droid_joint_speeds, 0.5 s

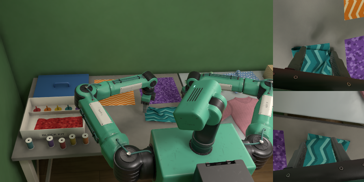R joints 94 39 -101 101 91 -81 -44, 589 -171 46, 0 1 -100, -96 -28 -1, 55. L joints 92 25 -98 92 91 -82 -46, 609 72 47, 1 0 -100, 92 -39 1, 55. Torso joints 535. Base. Camera -476 341 1136, 74 -14 -66, -14 -99 5

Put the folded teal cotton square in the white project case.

[-0.02, 0.05, 0.01, 0.17, -0.05, 0.00, 0.85, 0.50, -0.02, 0.07, 0.02, 0.18, -0.04, 0.01, 0.82, 0.50, 0.000, 0.000, 0.000, 0.000]
